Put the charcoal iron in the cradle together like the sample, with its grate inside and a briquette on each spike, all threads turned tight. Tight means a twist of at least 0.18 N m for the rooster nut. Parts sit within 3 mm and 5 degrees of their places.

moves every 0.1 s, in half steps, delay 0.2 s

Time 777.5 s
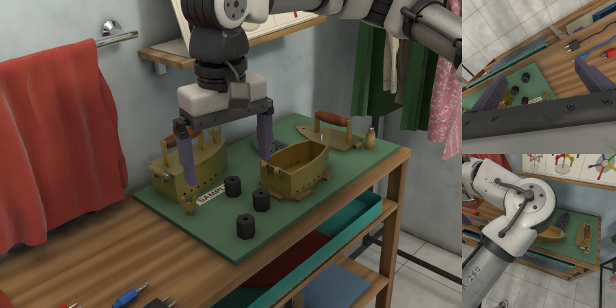C529 R494587395501600500411500454110e562541451

hold
B501499495
B503497483
B507494467
B510491452
B512489441
B512488435
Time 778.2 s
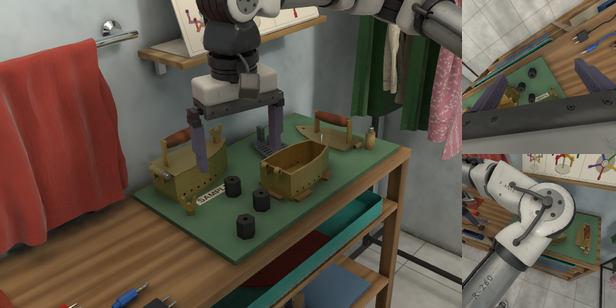C529 R500587406501600500408501460110e569541456

B513488433
B512488437
B511490446
B508492458
B505495473
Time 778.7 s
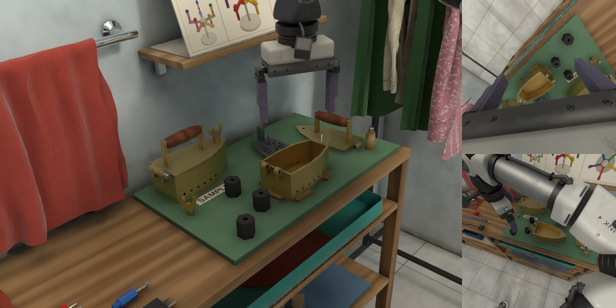C529 R527587441500600499401500483110e606541473

hold
hold
hold
hold
hold
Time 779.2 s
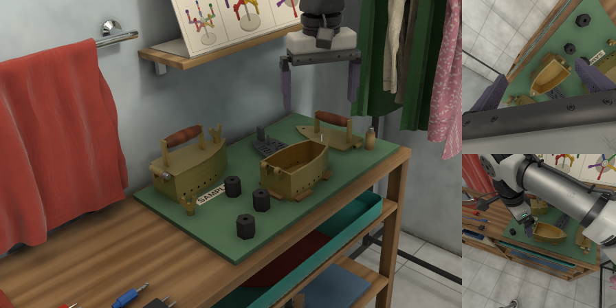C529 R536587449500600499401500489110e621541477

R497510514498480499460
R493522532496458499460
R493540552495440496460
R490552566496428494500e493546508
R488560578498418495460e492542506
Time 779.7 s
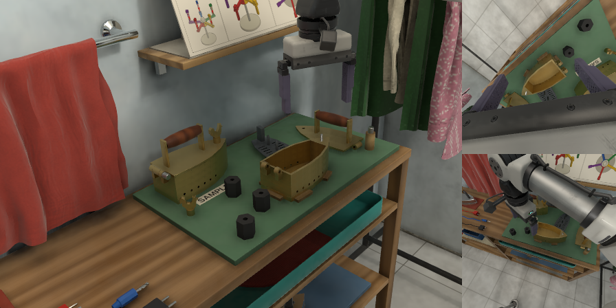C529 R535591453501600498405501469110e620545478

R487562582498410495460e486538504
R487560582496408492467e476534502
R487556580499408489500e470524500
R487552576501408490500e466518499
R486548571502406488500e469514498
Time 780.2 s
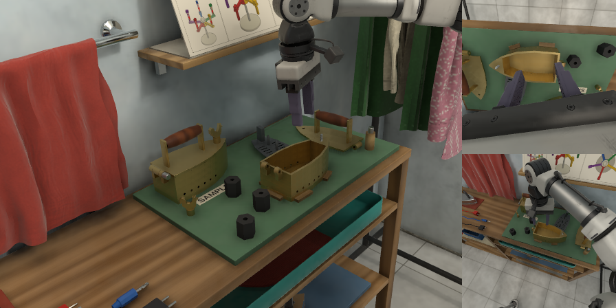C529 R532606474510599497454502411045e617556479

R487544569503406486500e465504497
R487540569505408485500e470498496
R485534569507410486500e476498496
R483530568511408487500e480496497
R480528569515408488500e490496499
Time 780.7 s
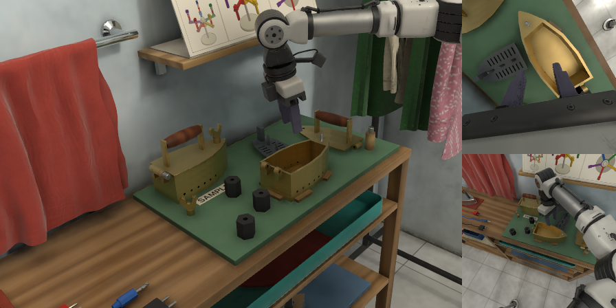C529 R529619493519597511537503407044e608559479

R479526569517408489500e498490499
R476524570518410489500
R476522570522410493500
R473522571525410496500e534502505
R472520569526410498500e540500505
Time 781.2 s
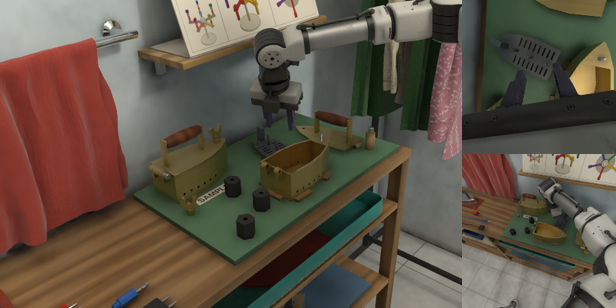C529 R525626510512593534591503458044e606558478

R472518564523418501500e545508505
R474514557520428505500e543512504
R481510542514444507500
R486506527511462506500
R493502514507482504500
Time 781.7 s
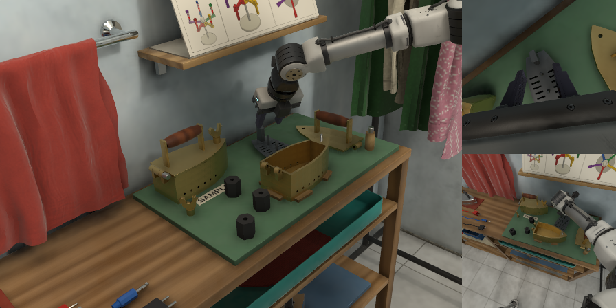C529 R518632529477583550592502538044e615560479

hold
hold
hold
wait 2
R498500499498498499500
hold
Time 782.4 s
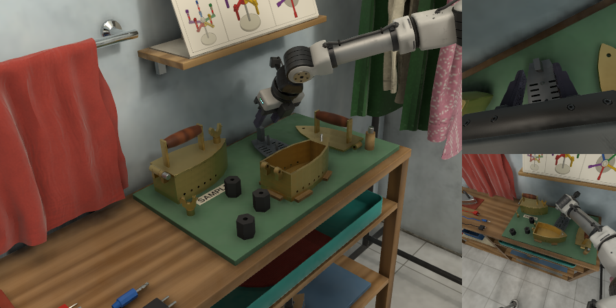C529 R517633531469581550587503549044e619562480

R498500499500500500500
hold
hold
R496514507497500497500
R490530511494500494500
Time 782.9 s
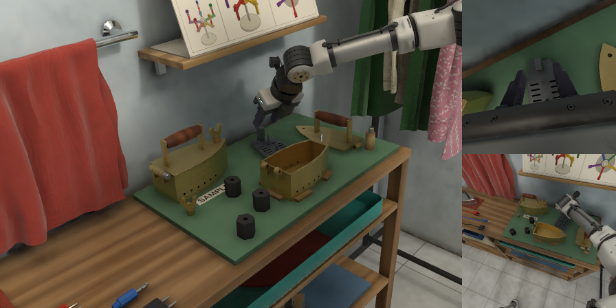C529 R516633531469581550587503550044e619562480

R487538513490498492500
R489536513489498490500
R491530514491500490500
R492524510492500493460
R496514507495500496460
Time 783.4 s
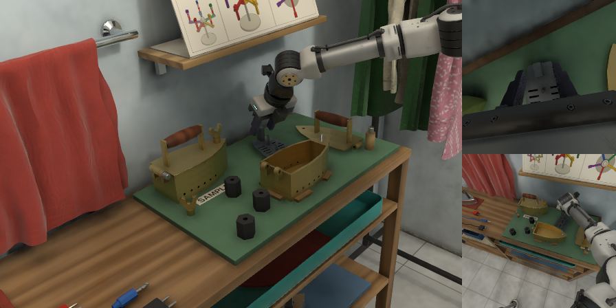C529 R514641534474587543586501550044e612566479

R499504504499500497460
hold
R500500500500500500471
hold
R503498499501502503500
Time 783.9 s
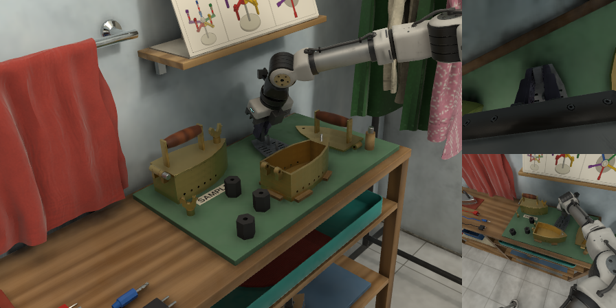C529 R513643535477588540587500550012e607568478

R506484500502512505500
R512470502503524510500
R522460503508540513500e519472506
R532460505509556516500e516470503
R540460505511566517500
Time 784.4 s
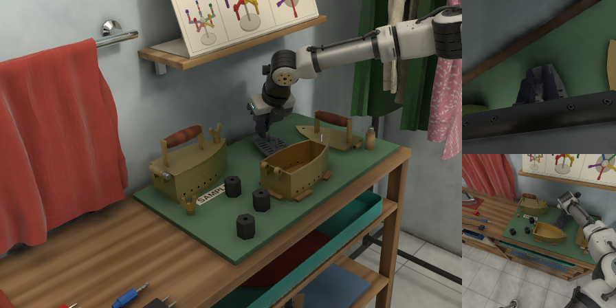C529 R515640536477587544591502542012e610567479

R546458503512570515500
R554454497511570510500
R561448494510570508500e494472498
R570438486509568505500e496468499
R575432477506562502500e507464498
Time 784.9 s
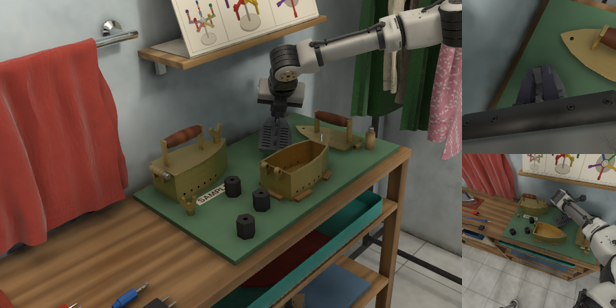C529 R526630536498579561598513486012e612561479

R577428467500544500500e528458499
R576428458497524497500e549454498
R574430451495506496500e572452495
R569434446492492497500e584452491
R565436440490484499500e590452484
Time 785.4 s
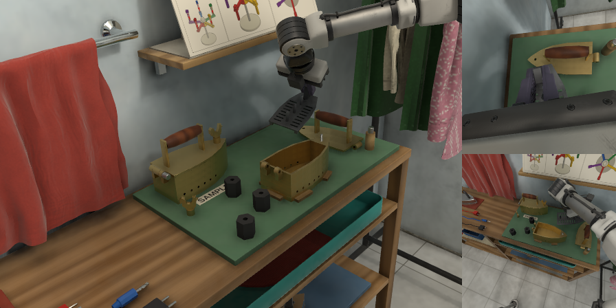C529 R545612529525576560582516445012e618551479

R557438437490478499500e587456479
R534452438492472499500e572468480
R507472441492466499500e548480485
R473500450491464497500
R443526462491466495500
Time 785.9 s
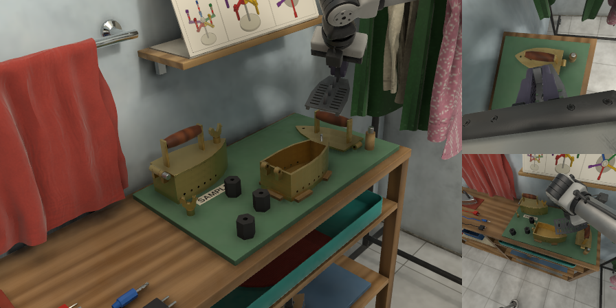C529 R560595512515580559591512461012e640539475

R426550477494478494500
R423562490496496492500
R442562497501524492500
R466552499505550491500e385528507
R489538496505564491500e393510497
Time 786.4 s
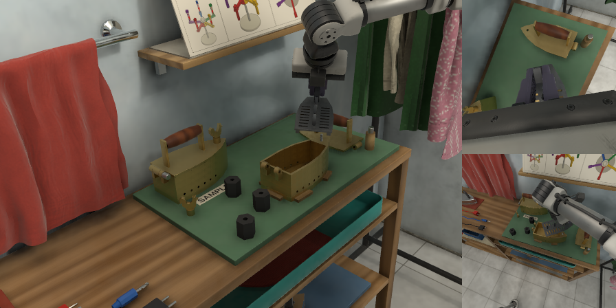C529 R544606506510582556597505475012e630543477

R502524494505566491500e405484487
R506514494504554493500e427476484
R504506495501538496500e450478485
R501502496501520498500
R501498498500508500500
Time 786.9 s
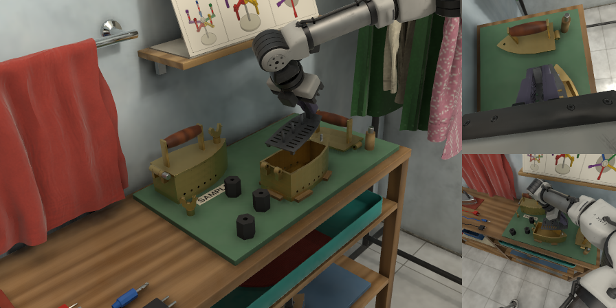C529 R543614505545577546571500430012e604544476

hold
hold
R508504482500498500500
R516510465501498496500
R516516461e500498500
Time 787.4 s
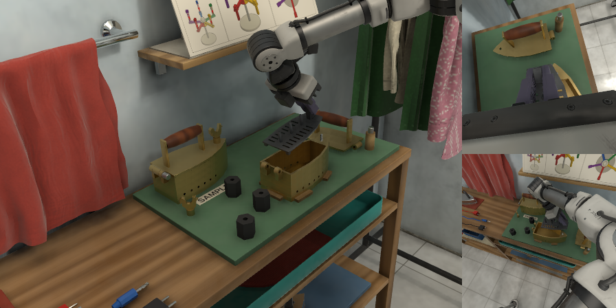C529 R543614504548576543567500426012e601543475

R509524467501500498500e489492496
R496526475e480484491
R486526480500500500500e473500493
R482524483e476512496
R486526487e485516499
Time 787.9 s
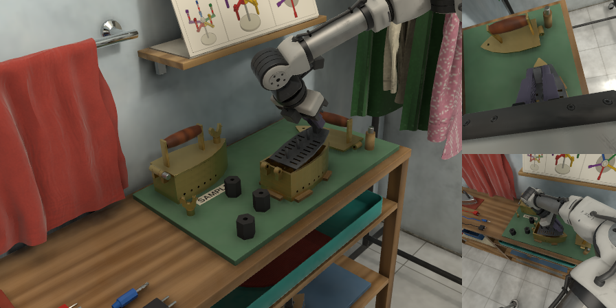C529 R545620496549575545568500426012e600542474

R492528493497500501500e491518501
R499532497497500503500e499518504
R502536501493500508500
R501536503489500513500
R501536503487500514500
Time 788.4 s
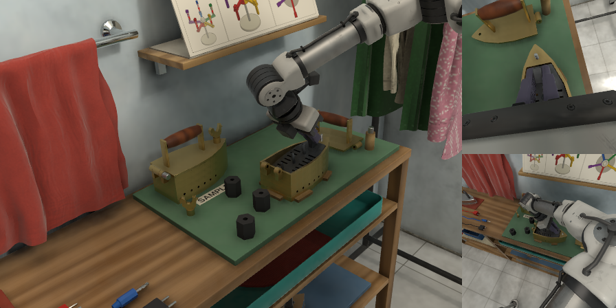C529 R543629494548576544567499426012e596546474

R503534503486500516500
R503532503487500514500
R504528501487500513500
R502516501493500508500
hold
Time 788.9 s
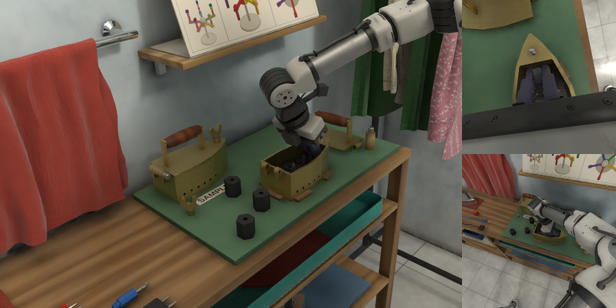C529 R543638495538586534567499426012e603552477

hold
R500500500500500500510
R500500500500500500507
hold
hold
R500496500
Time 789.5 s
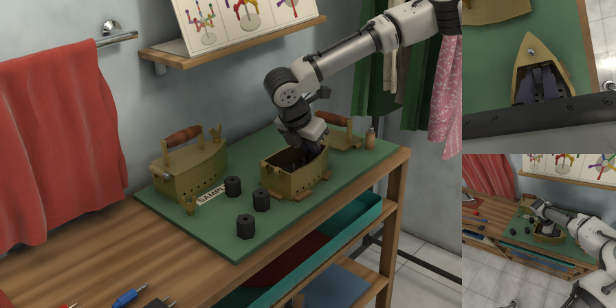C529 R543640495536588532567500426013e606554478

R497478497e497480497
R492460491
R481450481499500502500
R470450471497500503535
R453460452491498508500
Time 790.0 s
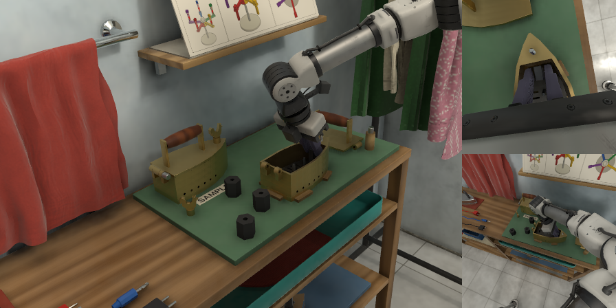C529 R543635494536588532567500426019e605550477

R434470433488498511500e465492490
R420476418485500514500e453500488
R414482411481500519500e459510490
R416498412474498527500e473528497
R422516418470498532500e490540503
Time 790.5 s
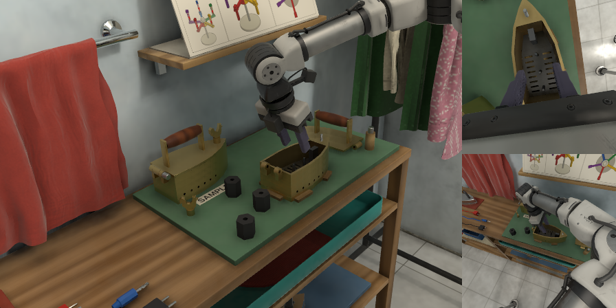C529 R528625479528593525568499427051e598548475

R439538437473498531500
R458554456478498526500
R476554477486498516500
R489542490493498508500
R497522497497500503500
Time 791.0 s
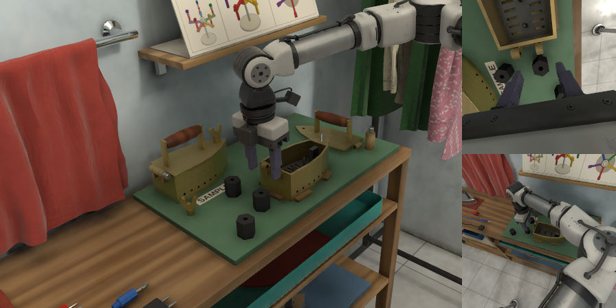C529 R510631461504600503569500428054e595558476

R500508500
hold
hold
R500520500
R501540498500498500500e496514499
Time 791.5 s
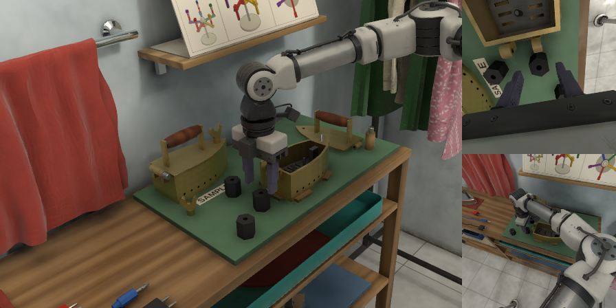C529 R508637459500600500569500428054e596563476

R501544498
R498536499500498500460
R500522500500500500460
R500508500500500500460
R500500500501500503460
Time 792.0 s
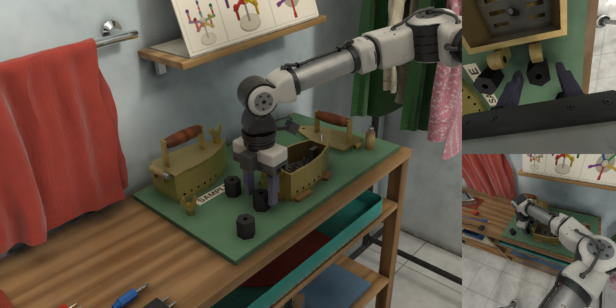C529 R508645459500600500570500429054e595567476

R498498499500500500467
R500500500500500500500
R500496500
R500472500
R500440500500498500500
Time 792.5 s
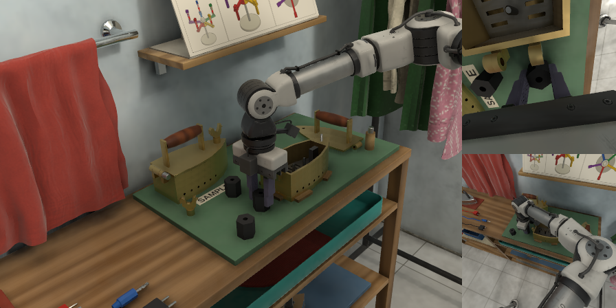C529 R508646459500600500570500429032e595568476

R503410503500496500500
R508394509498492499500e514440503
R520406528499490497500
R535432546501488498500
R551478562500488500500
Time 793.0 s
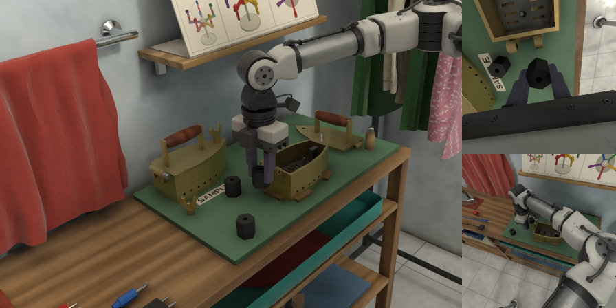C529 R509632460499600500572500430032e597559476

R556514566500488500500e559506512
R546534552500490500500e550512509
R529534531502494501500
R514520513
R503506503
